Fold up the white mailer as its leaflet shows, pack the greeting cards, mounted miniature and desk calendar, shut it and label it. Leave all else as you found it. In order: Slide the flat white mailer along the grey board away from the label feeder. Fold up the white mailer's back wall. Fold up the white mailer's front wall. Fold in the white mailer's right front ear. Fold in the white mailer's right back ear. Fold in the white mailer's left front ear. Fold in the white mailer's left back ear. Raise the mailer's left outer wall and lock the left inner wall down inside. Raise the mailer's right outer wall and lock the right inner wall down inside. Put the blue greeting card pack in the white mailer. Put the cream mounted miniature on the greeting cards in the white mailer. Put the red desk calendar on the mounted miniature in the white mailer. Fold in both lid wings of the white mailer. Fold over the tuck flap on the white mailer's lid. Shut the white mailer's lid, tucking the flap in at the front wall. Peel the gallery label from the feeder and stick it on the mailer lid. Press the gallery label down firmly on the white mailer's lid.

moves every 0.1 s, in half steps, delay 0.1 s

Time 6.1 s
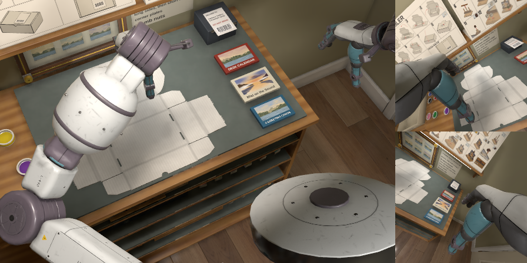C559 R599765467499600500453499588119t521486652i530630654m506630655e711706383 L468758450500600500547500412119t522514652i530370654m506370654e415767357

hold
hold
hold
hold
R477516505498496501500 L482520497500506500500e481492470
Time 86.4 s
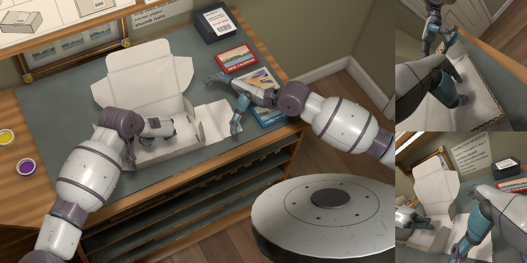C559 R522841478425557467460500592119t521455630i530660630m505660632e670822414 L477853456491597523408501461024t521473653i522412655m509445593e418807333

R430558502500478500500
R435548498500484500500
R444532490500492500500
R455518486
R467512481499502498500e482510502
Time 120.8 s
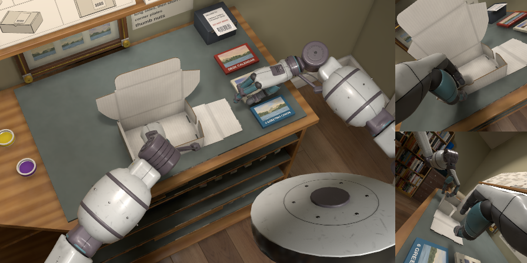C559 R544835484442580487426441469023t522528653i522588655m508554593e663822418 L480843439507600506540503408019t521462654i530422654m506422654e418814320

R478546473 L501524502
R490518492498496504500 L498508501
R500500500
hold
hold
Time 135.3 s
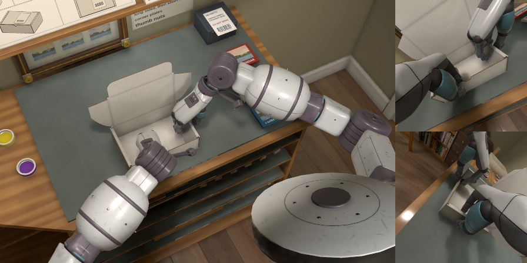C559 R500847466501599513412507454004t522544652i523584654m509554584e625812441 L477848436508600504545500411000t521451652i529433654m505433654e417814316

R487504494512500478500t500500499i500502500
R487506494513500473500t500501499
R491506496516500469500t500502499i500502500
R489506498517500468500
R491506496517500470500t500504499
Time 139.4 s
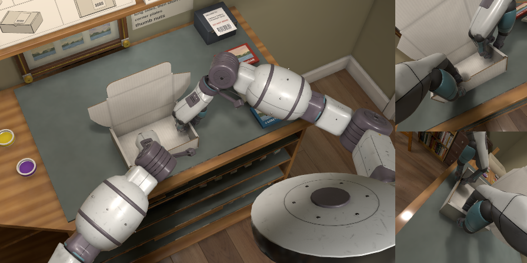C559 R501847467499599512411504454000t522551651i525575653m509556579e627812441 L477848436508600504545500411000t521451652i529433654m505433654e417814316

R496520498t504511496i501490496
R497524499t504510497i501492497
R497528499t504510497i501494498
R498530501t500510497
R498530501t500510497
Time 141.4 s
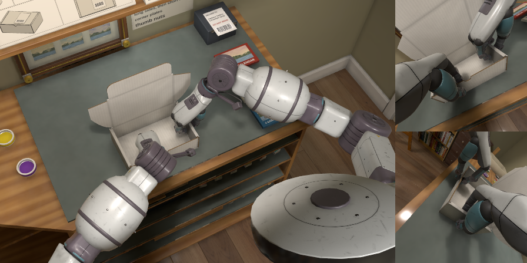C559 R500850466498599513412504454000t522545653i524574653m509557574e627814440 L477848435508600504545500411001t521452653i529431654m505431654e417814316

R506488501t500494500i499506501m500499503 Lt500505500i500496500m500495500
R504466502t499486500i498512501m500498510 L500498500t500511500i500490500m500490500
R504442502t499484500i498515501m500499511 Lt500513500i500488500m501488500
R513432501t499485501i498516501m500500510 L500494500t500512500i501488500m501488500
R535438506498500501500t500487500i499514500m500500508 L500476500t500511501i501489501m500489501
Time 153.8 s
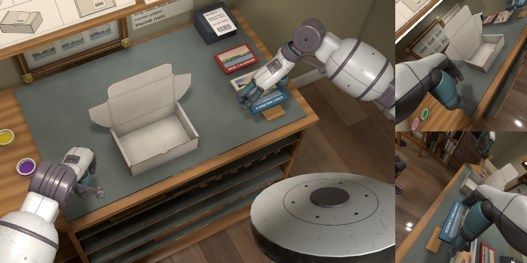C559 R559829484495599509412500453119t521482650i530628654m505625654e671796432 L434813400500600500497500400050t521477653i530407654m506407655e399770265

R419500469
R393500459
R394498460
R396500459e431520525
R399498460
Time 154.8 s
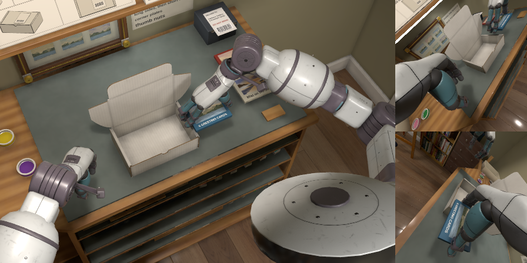C559 R509829465496600509412500453119t521482650i530628654m505625654e634807443 L433813400500600500497500400050t521477653i530407654m506407655e399770265

R399500460
R398504465t502521506i499493502m501496501
R399510472e414506507
R404520480e421506503
R418532486501500502500e431510496
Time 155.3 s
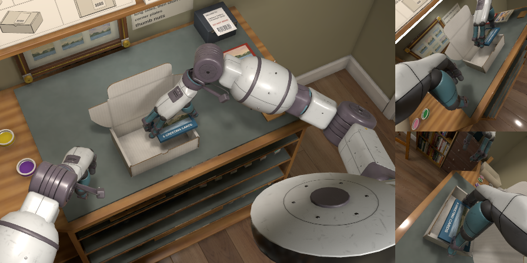C559 R483831456496600509412500453119t522482651i529629654m506625655e611809445 L433813400500600500497500400050t521477653i530407654m506407655e399770265

R442544491
R469558496
R492568498t500521505m500495500
R500566500
R503560501
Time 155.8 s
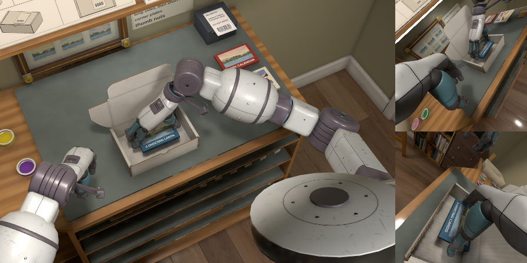C559 R475843455495600509412500453119t522483651i529629654m506625655e604813442 L434813400500600500497500400050t521477653i530407654m506407655e399770265

R500546500
R500532500
R500522500
R500512500
Rt499520505
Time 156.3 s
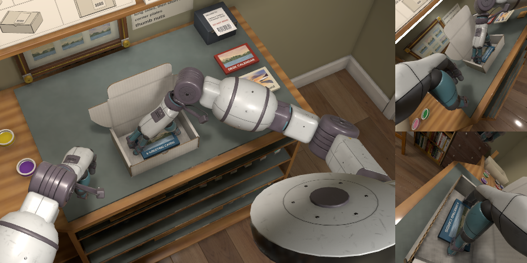C559 R475853455495599509412499453119t522483651i529629654m506625654e605818439 L434813400500600500497500400050t521477653i530407654m506407655e399770265

hold
hold
R500500500500500500500
R500500500
hold
hold
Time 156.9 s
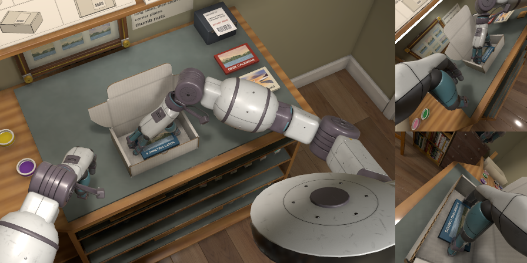C559 R475853455494599509412498453119t521483651i529629654m505625654e606818439 L434813400500600500497500400050t521477653i530407654m506407655e399770265

Rt500512503i500496501m501497500
R500502500501500497500t500502501i500499500m500499500
Rt500499500i500501500m500501500
R503504501
Rt500501500i500503499m500502500
Rt500498499i500504499m500502500
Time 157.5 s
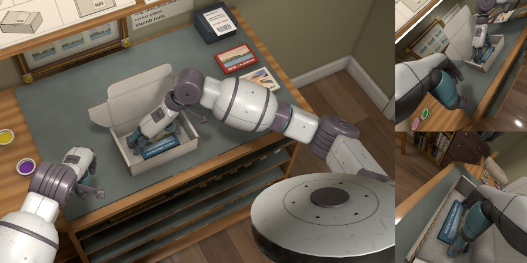C559 R475853455494599509412499453119t521481650i529628654m505626654e606818439 L434813400500600500497500400050t521477653i530407654m506407655e399770265

Rt500495497i500507497m500505500
Rt500494496i500509495m500513496
Rt500492495i500510494m500518492
Rt499492495i500511493m501515491
Rt499492495i500509493m500510492
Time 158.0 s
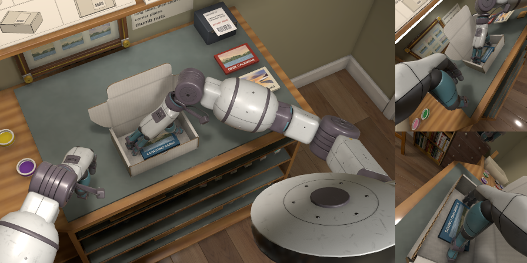C559 R475853455495599509412499453119t521473645i529639648m505642648e606818439 L434813400500600500497500400050t521477653i530407654m506407655e399770265

Rt500495496m500504496
Rt499499498
Rt500501500
Rt501501500
R500498500
hold
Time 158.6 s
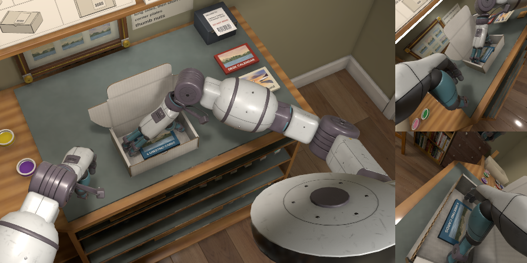C559 R475853455495599509412500453119t521469642i529646642m506648643e606818439 L434813400500600500497500400050t521477653i530407654m506407655e399770265

R500498500
R500484500
R500450500
R506418501
R523410502
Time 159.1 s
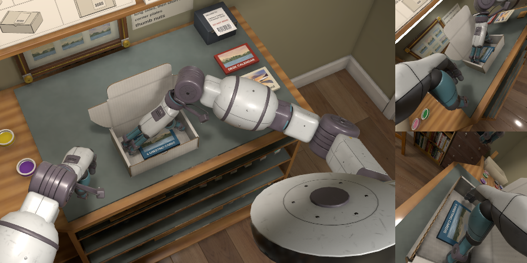C559 R475849455495599509412500453119t522469642i529646642m506648643e605817440 L434813400500600500497500400050t521477653i530407654m506407655e399770265

R545420504
R570434510
R590452519
R600472531
R604488541
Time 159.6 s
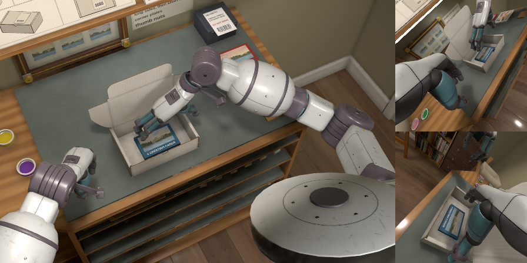C559 R491829458494599510412500453119t522469642i529646642m506648643e620809444 L434813400500600500497500400050t521477653i530407654m506407655e399770264

R605498547e591480494
R605500550
R606502551
R606502551
R606500551
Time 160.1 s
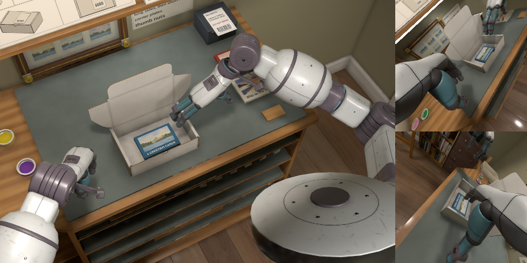C559 R515829469494599509412499453119t522469642i529646642m506648643e639806442 L434813400500600500497500400050t521477653i530407654m506407655e399770264

R601502554
R593506562
R581512572
R569514586
R560518595
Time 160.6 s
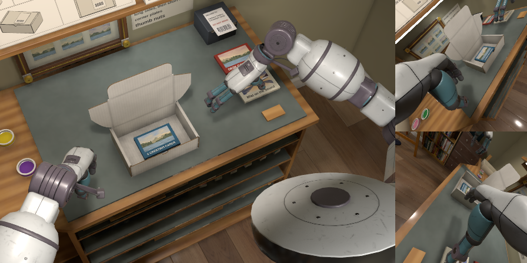C559 R541830486494599509412499453119t522469642i529646642m506648643e656801438 L434813400500600500497500400050t521477653i530407654m506407655e399770264

R556520600e494484513
R556520600e488482515
R556520600e482484516
R548516583502502499500
R527512547
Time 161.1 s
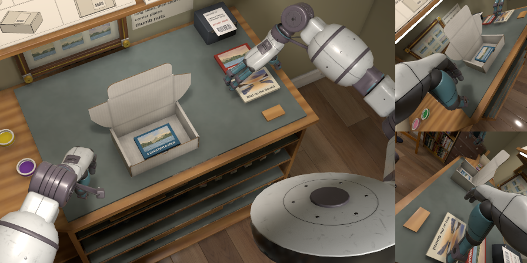C559 R555834509494599509412499453119t522469642i529646642m506648643e653798441 L434813400500600500497500400050t521477653i530407654m506407655e399770265

hold
hold
hold
hold
R494538499
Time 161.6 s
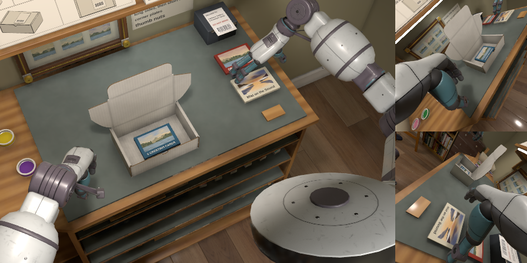C559 R558836515495599509411500454119t522469642i529646642m506648643e652797442 L433813400500600500497500400050t521477653i530407654m506407655e399770265

R491570496
R490582495
R494564499
R496550498
R499540498
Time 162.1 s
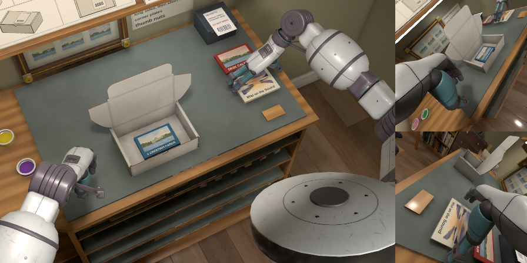C559 R557851514495599509411500454119t522469642i529646642m506648643e650804439 L433813400500600500497500400050t521477653i530407654m506407655e399770265

R500524500
hold
hold
hold
hold
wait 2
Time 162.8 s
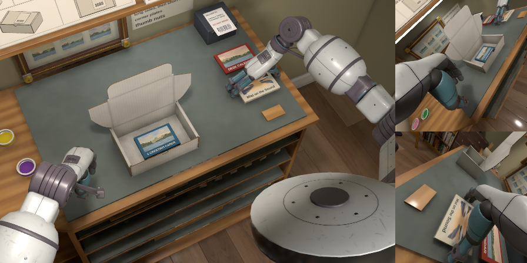C559 R556855514495599509411500454119t522469642i529646642m506648643e649805439 L434813400500600500497500400050t521477653i530407654m506407655e399770265

R502498499
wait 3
Rt500502501i500499501m500499501
Rt500505503i500496504m500495504
Rt500509505i500492506m500492506
Rt500511507i500490507m500490507
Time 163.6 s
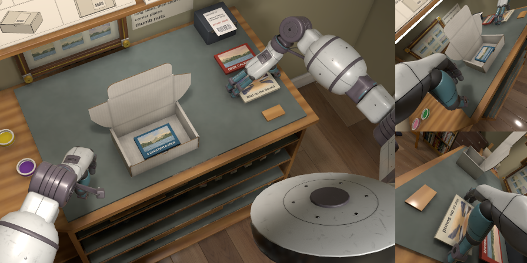C559 R557855514495599509411500454119t521472643i529644645m506645645e650805439 L434813400500600500497500400050t521477653i530407654m506407655e399770265

Rt500508505i501491506m500489507
Rt500500501i501494503m500495503
Rt500492494i500499500m500494503
Rt500503500i500489504m500494502
R501504502t500512503i499489505m500493502
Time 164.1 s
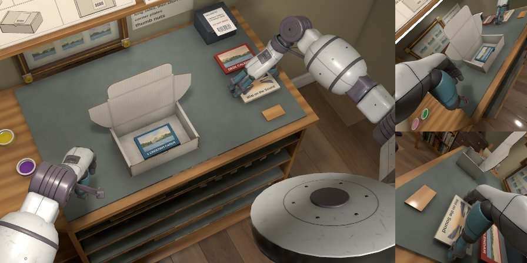C559 R556854514494599509411499454119t521473645i530636650m506636652e650805439 L433813400500600500497500400050t521477653i530407654m506407655e399770264

Rt500515505i500487505m500491502
Ri500487505
Rt500510503i500486505
hold
Rt499509502
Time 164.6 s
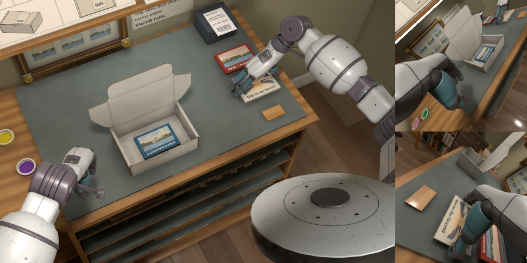C559 R557854514494599509411499454119t522478647i530636651m506634653e650805439 L434813400500600500497500400050t521477653i530407654m506407655e399770265

R500502500
R499480498
R496452493e510478508
R489426483e515470509
R485416469
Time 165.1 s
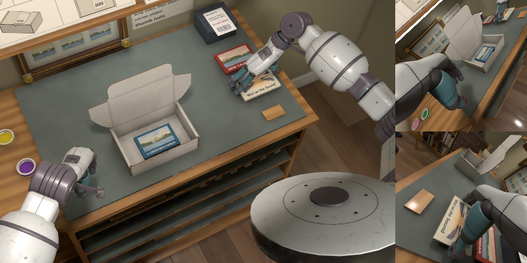C559 R556848513495599509411500454119t522478647i531636651m506634653e650803439 L434813400500600500497500400050t521477653i530407654m506407655e399770265

R480412461
R480414461t498508502i499485505
R486446474
R494480490
hold
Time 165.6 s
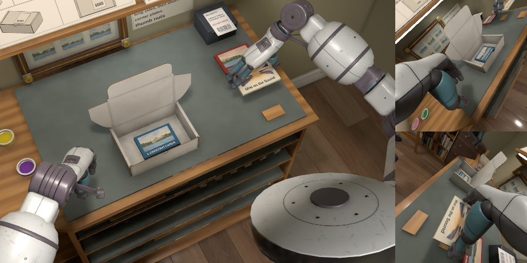C559 R552830505495599510411500454119t522478647i530635651m506633654e654797441 L433813400500600500497500400050t521477653i530407654m506407655e399770265

hold
hold
hold
R479498459
R459500420500498500500
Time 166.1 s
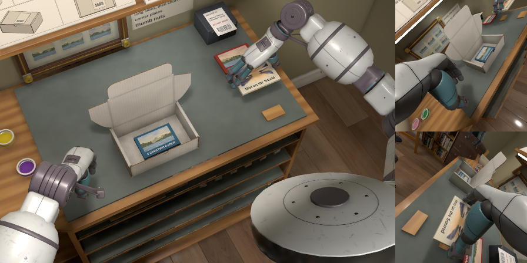C559 R552830505495599509411500454119t522478647i530635651m506633654e654797441 L434813400500600500497500400050t521477653i530407654m506407655e399770265

R446500397
R446498399e508512490
R435498409t497508502m501493501
R426502421
R412502435
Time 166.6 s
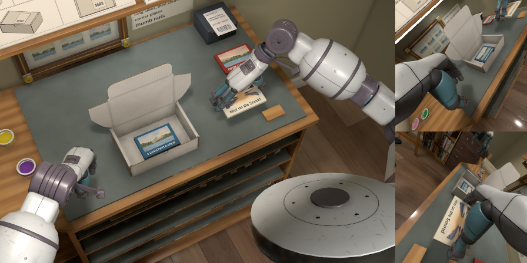C559 R537829481495599510412500453119t521478647i530635651m506633654e655801438 L434813400500600500497500400050t521477653i530407654m506407655e399770265

R402500446
R395500450
R393500451
R396498452e418512516
R396498452e417510515
